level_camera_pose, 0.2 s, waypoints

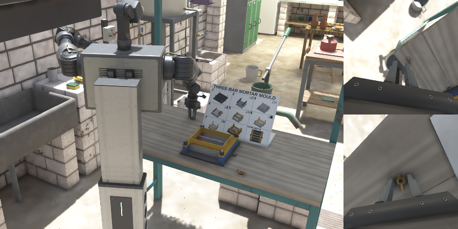R 145 1058 2167, 0 100 0, 60 0 -80, 36. L -372 859 1968, 0 100 0, 98 0 22, 20. Base. Camera 1933, 0 43 90, 100 -1 0
R536765792500600500560500420036 L407715742500600500598500522020 B500500500

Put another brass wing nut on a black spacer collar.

R536765792500600500560500420000
